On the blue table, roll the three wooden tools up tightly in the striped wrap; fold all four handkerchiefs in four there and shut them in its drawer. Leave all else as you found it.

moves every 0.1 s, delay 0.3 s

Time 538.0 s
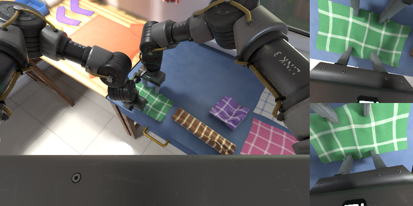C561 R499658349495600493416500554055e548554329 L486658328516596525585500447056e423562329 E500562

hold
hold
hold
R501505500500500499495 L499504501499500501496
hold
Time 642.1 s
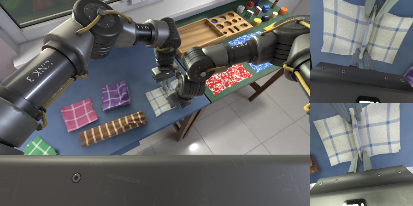C561 R527657330489597520589501545012e591568327 L517658352508599487411501455013e469559326 E500562

L500503501499500500495
R501504500 L500503501499500500495
L500503501500500500495
hold
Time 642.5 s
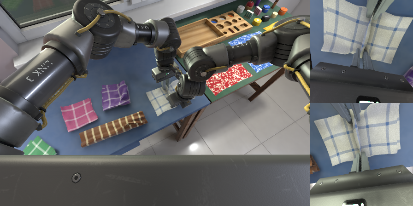C561 R527658330489597520589501545004e591568327 L517658352508599487411501455010e469559326 E500562

hold
hold
hold
hold
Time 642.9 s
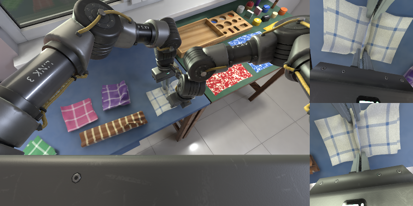C561 R527658330489597520589501545004e591568327 L517658352507599487411501455009e469559326 E500562

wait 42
R501503500
R501502500 L500502501
R501501500 L500501500
R501500500 L499500500
L499500501
R500499500 L500500501
L500499500
R500499500
R500497500 L500497500
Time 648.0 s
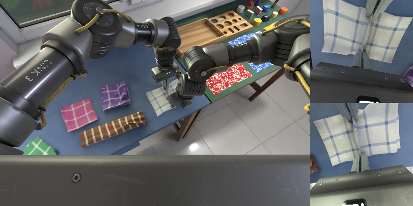C561 R528657329489597520589501545003e591568327 L517657351508599487411501455003e469559326 E500562

R500495500 L500495500
R500492499 L500492500
R500490499 L500490500
R500488500 L500488500
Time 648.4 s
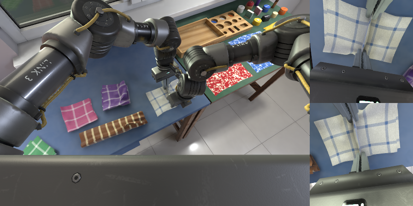C561 R528657329489597520589501545003e591567327 L517657351508599487411501455003e469559325 E500562

R500487500 L500486500
R500486500 L499486500
R500485500500499500500 L499485500
R500484501 L499484500500499500500
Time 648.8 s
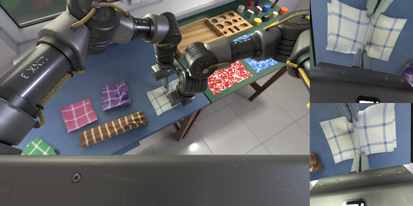C561 R528653329489597520589501545003e591564327 L517653351508599487411501455003e468556326 E500562

R501483501500498500500e498476502 L499483501500498500500
R501482502500498500500e498469503 L499482501500498500500
R501481502500497499500 L498481501500497500500
R501482502500497499500 L498481501500497500500
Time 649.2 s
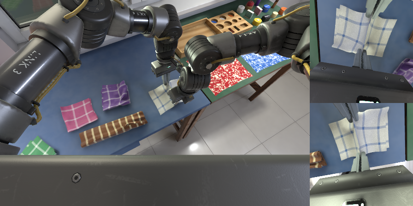C561 R528647329489597520589501546003e591560328 L517647351508599487411501454003e466551327 E500562

R500482502500496500500 L498482502500496500500
R501484503500496500500 L498484501499496500500
R502486503499495500500 L498486501499495500500
R502487505500494500500 L498487502500494500500
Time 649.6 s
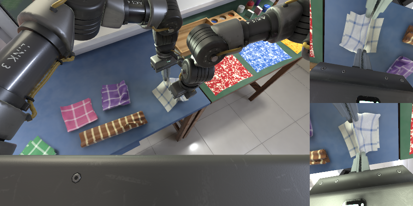C561 R528639330489597519587500549003e591549328 L516639352508599487413501451003e463546328 E500562

R501489507500493500500 L496489503501493500500
R501491508501491499500 L495491504501491500500
R501492511501489499500 L494492504500489499500
R501492514501486499500 L494493505501486499500
